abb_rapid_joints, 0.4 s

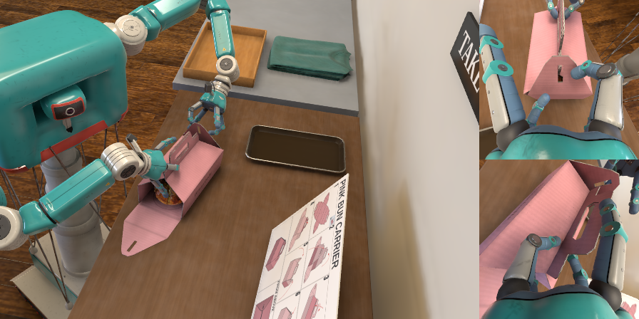R joints 56 20 -52 102 73 -60 53, 382 115 113, -5 78 -62, 93 27 26, 7, tips 0 -6 119, 75 0 122, 0 15 123, -81 0 120. L joints 58 105 -82 128 -22 31 -138, 342 288 125, 22 -78 -58, -57 -59 57, 48, tips 0 31 113, 95 0 110, 0 -30 111, -95 0 109. Torso joints 402. Base. Camera 1077 -527 975, -44 61 -66, 77 63 8
T_ROB_R: MoveAbsJ [56.5,19.6,-52.1,102.0,73.3,-59.5,53.3], vmax, fine, tool0;
T_ROB_R: g_MoveTo 7.1;
T_ROB_R: Set_thumb [0.0,-5.6,119.5];
T_ROB_R: Set_index [75.4,0.0,122.0];
T_ROB_R: Set_middle [0.0,14.9,123.0];
T_ROB_R: Set_ring [-80.8,0.0,120.1];
T_ROB_L: MoveAbsJ [57.7,105.2,-82.5,128.3,-22.2,30.7,-137.7], vmax, fine, tool0;
T_ROB_L: g_MoveTo 47.6;
T_ROB_L: Set_thumb [0.0,30.7,113.1];
T_ROB_L: Set_index [95.2,0.0,109.5];
T_ROB_L: Set_middle [0.0,-30.2,111.1];
T_ROB_L: Set_ring [-95.3,0.0,109.4];
Set_torso [402.4];
Set_base [0.0,0.0,0.0];

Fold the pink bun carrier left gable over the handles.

T_ROB_R: MoveAbsJ [56.7,19.2,-51.9,100.9,75.6,-60.8,53.5], vmax, fine, tool0;
T_ROB_R: g_MoveTo 0.0;
T_ROB_R: Set_thumb [0.0,-6.8,120.7];
T_ROB_R: Set_index [75.6,0.0,122.0];
T_ROB_R: Set_middle [0.0,5.8,119.0];
T_ROB_R: Set_ring [-84.7,0.0,117.4];
T_ROB_L: MoveAbsJ [57.8,105.2,-82.5,128.3,-22.2,30.6,-137.6], vmax, fine, tool0;
T_ROB_L: g_MoveTo 48.2;
T_ROB_L: Set_thumb [0.0,31.5,113.3];
T_ROB_L: Set_index [96.3,0.0,108.7];
T_ROB_L: Set_middle [0.0,-30.3,110.9];
T_ROB_L: Set_ring [-96.7,0.0,108.0];
